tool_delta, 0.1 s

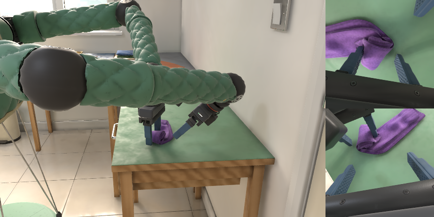R 70 386 847, -61 74 29, 43 0 90, 106. L -32 418 851, 2 100 6, -36 6 -93, 64. Base. Camera 1220, 0 35 94, 100 0 0

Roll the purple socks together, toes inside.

R500500500 L500505500501500500496 B500500500
